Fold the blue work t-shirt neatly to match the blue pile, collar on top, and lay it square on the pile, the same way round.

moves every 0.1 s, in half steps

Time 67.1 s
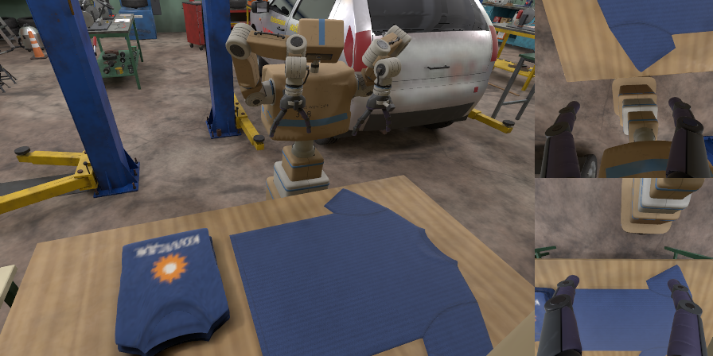C537 R525630498500600500596500527126t500426646i500574647e478559531 L604632508500600500404500473126t500575646i500426647e626562563

R501498503 L501498503
B499497500
B497488500
B493476500
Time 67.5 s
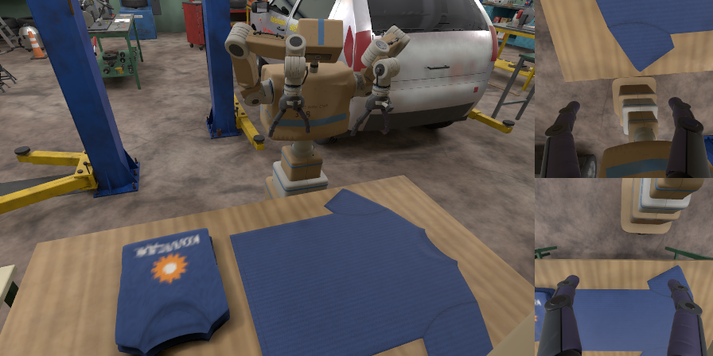C537 R523630498500600500596500527126t500426646i500574647e476559531 L602632508500600500404500473126t500575646i500426647e624562563

B490465500
B488456500
B486449500
B484444500
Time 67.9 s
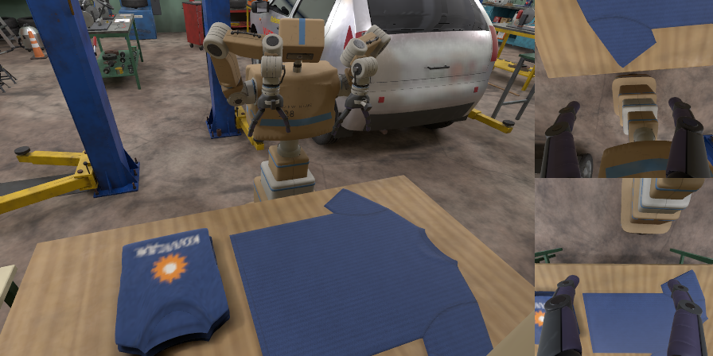C537 R502630498500600500596500527126t500426646i500574647e458559531 L582632508500600500404500473126t500575646i500426647e606562563

B484441500
B484442500
B485447500
B487454500
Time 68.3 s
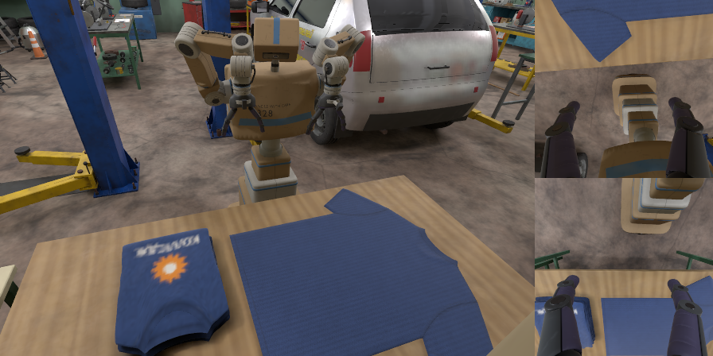C537 R478630498500600500596500527126t500426646i500574647e435559531 L557632508500600500404500473126t500575646i500426647e582562563

B490463500
B493475500
B496486500
hold
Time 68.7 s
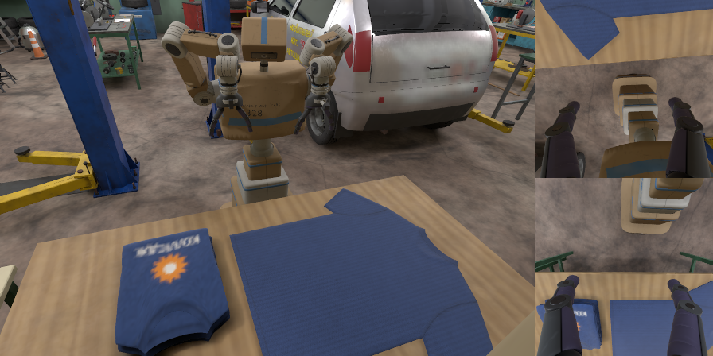C537 R469630498500600500596500527126t500426646i500574647e423559531 L548632508500600500404500473126t500575646i500426647e571562563

hold
hold
hold
R498500499t500502500i500498500 L501500503t500498500i500502500
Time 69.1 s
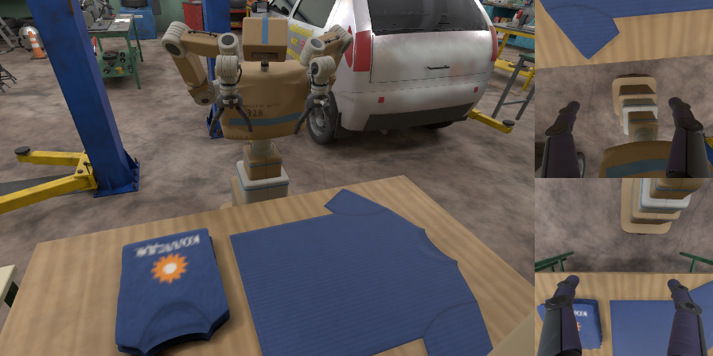C537 R469630498500600500596500527126t500426646i500574647e422559531 L548632508500600500404500473126t500574646i500426647e570562563

R501500494t500512500i500488500 L508502502498500499500t500488500i500512500
R504502489498500499500 L513504501t500488500i500512500
R504502489t500510499i500490499 L513504501496500500500t500490500i500511500
R504502486496500500500t500507499i500490499 L514504499496500500500t500493500i500511500
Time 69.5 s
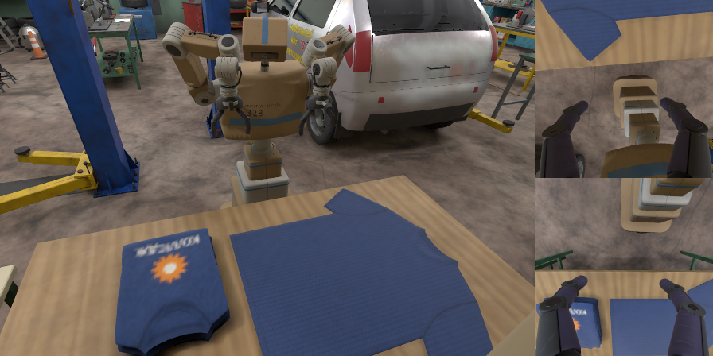C537 R469631495501600499596499527104t500439646i500560647e423559530 L551633508501600498404500473105t500561646i500440647e572562563

R503502483t500506500i500489500 L516506500496500500500t500495500i500511500
R503504483t500505500i500488500 L516506500496500500500t500495500i500511500
R502506480498500499500t500506500i500488500 L518508501496500500500t500494500i500511500
R503506479496500500500t500507500i500488500 L519508499497500498500t500493500i500511500
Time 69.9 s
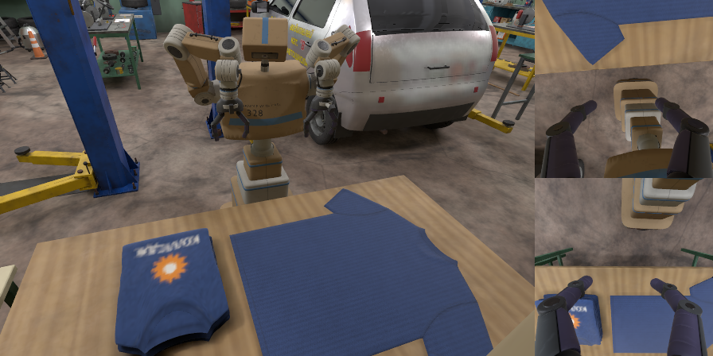C537 R470632491501600498596500527082t500447646i500546646e425560528 L554635507501600496404500473083t500553646i500454647e577563563

R504506477494500499500t500508500i500488500 L520508498495500497500t500492500i500511500
R505506475t500508500i500488500 L522508499494500499500t500492500i500512500
R505506475497500498500t500508500i500494500 L522510499494500499500t500492500i500511500
R506506474496500500500t500508500i500495500 L524510498494500499500t500492500i500505500
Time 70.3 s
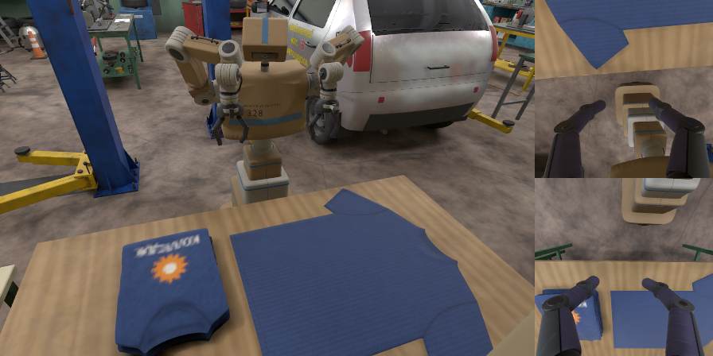C537 R471634485502600495596500527061t500457646i500534647e427562526 L559638506502600492404500473060t500543646i500467647e581563564

R504506474496500500500t500509500i500496500 L523508500494500499500t500492500i500504500
R504506474496500500500t500504500i500499500 L523508500494500499500t500489500
R504508474495500497500t500507499i500487497 L523510497495500497500t500494499i500513497
R504508474t500504500i500499500 L523510497495500497500t500496500i500501500
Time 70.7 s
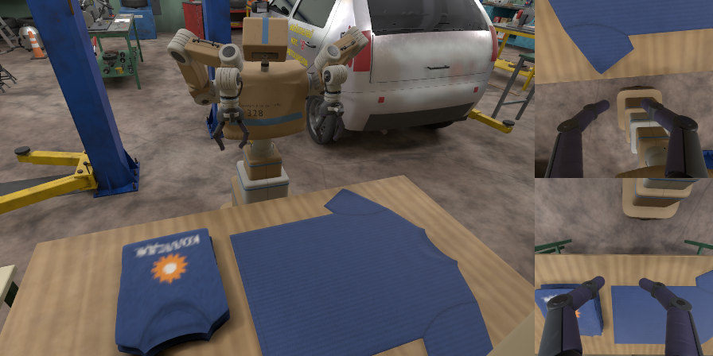C537 R472636479503600492596500527045t500465645i500527645e429563524 L564640505504599488404500473043t500533646i500474646e585564564

R502506473496500500500t500505500 L522510499494500499500t500498500i500498500
R504504474496500500500t500507499i500493499 L522508499494500499500
R504506477496500500500t500502500i500502500 L522508499494500499500
R503506479497500498500 L519508499
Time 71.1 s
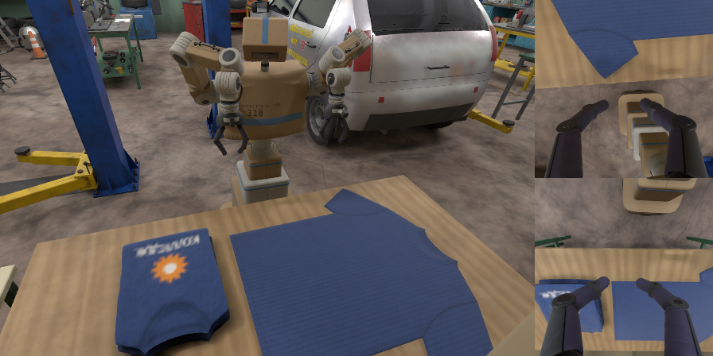C537 R473638473503599490596500527039t500470645i500526646e431565522 L568642504504599484404500473045t500531646i500470646e589565565

R503504479496500500500t500498501 L517508498497500498500
R502504480496500500500 L517506498497500498500
R503504483 L516506500494500499500
R502504485497500498500 L513504501
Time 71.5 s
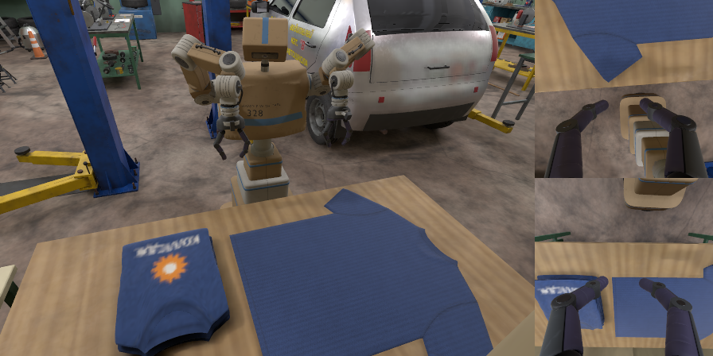C537 R473639469503599488596500527044t500469646i500530646e433567520 L571644503505598481404500473045t500531646i500470646e593566566

R501502487 L512502500
R500502488 L509502501498500499500
R501502491 L509502501497500498500
R502500497498500499500
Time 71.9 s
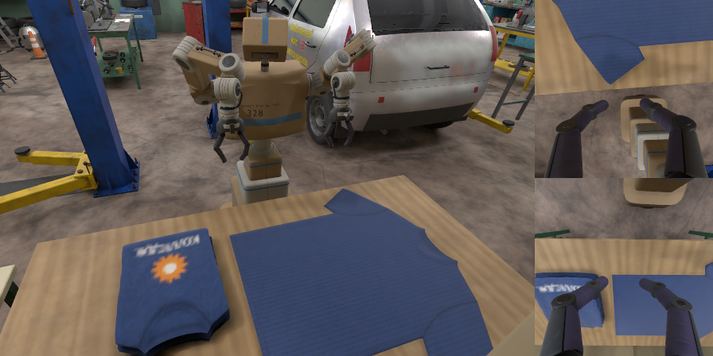C537 R474640466504599487596500527044t500469646i500530646e434568519 L574645503506598480404500473045t500531646i500470646e594566566

hold
hold
L499498502
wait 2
R498496503 L498498503
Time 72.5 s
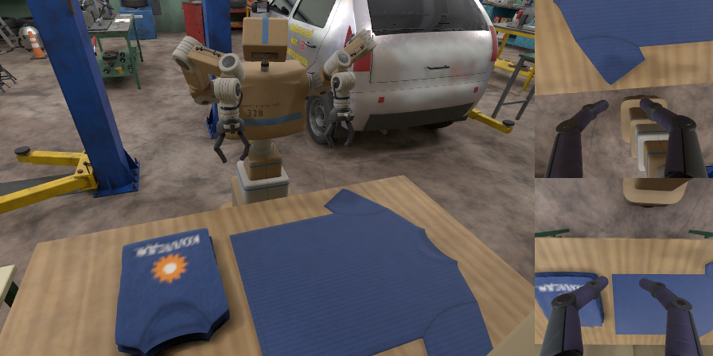C537 R474640466504599487596500527044t500469646i500530646e434568519 L574645503506598480404500473045t500531646i500470646e594566566

R497496505 L497496505
R497496505
hold
hold
R502508492496502500500 L504508500498500499500
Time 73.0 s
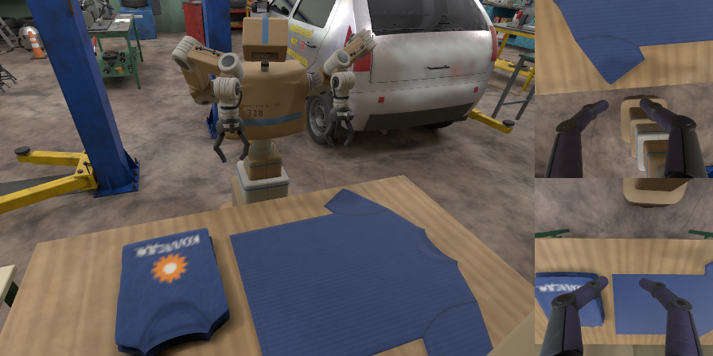C537 R473640466504599487596500527044t500469646i500530646e433568519 L573645503506598480404500473045t500531646i500470646e594566567

R505520480494500499500 L511518497494500499500
R508530470490500497500 L515528495492500498500
R509536466489500496500e498534468 L513532494489500498500
R509542461486500496500e493542464 L516538493488500497500
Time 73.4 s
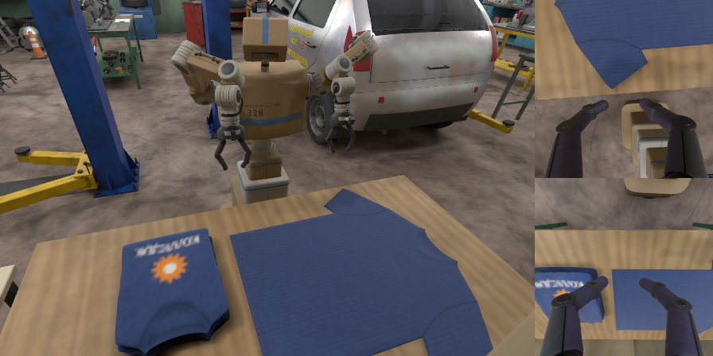C537 R475646460506598481596500527045t500469646i500530646e433572515 L576650501507597475404500473045t500531646i500470646e598569566

R509546457484500495500 L518542492488500497500
R510550455482500494500 L518548492486500496500
R510554455481500496500 L518550492484500495500
R509556457480500495500e493552468 L518550492484500495500
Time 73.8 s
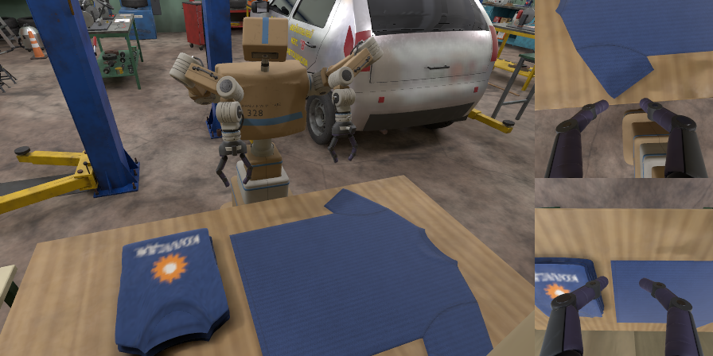C537 R477656450508595471596500527045t500469646i500530646e432580509 L580660499510594466404500473045t500531646i500470646e603573564

R508558458481500493500 L518552492484500495500e530546481
R508560463479500492500 L513552494484500495500e534556478
R509560466478500494500 L512554495484500495500e531558479
R507558472482500494500 L511552497486500496500e522550483
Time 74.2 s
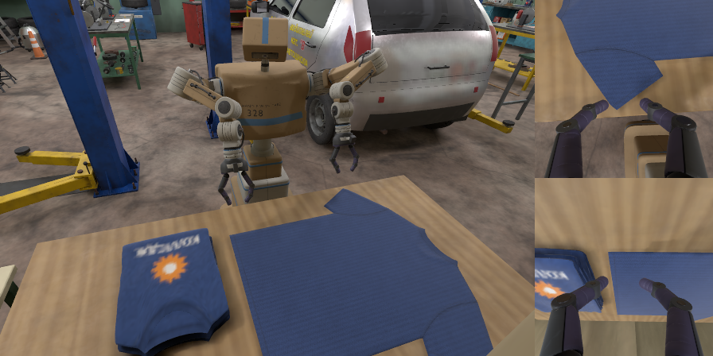C537 R479669441512590458596500527045t500469646i500530646e430589504 L583672497512589456404500473045t500531646i500470646e609583561

R505554475486500496500 L511548497488500497500
R504554477489500496500 L510548499490500497500
R505550480490500497500e501554482 L508544498492500498500e512544484
R503546483490500497500 L505540499492500498500e515550486
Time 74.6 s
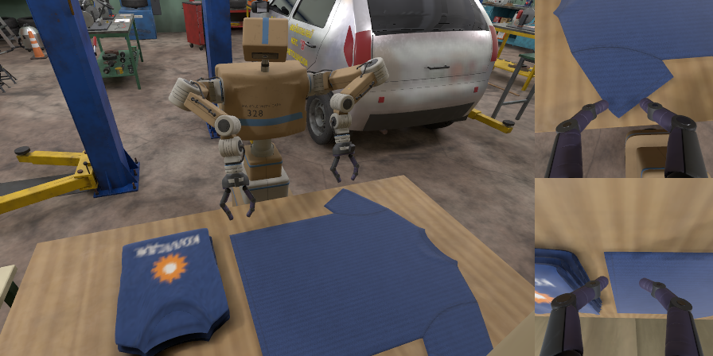C537 R480681436514586451596500527045t500469646i500530646e430598500 L585682496514586450404500473045t500531646i500470646e612592558

R503542488492500498500 L504536500492500498500
R502536492492500498500 L503532502492500498500
R503532495492500498500e495542493 L502528501494500499500
R499526497494500499500 L501524503496500500500
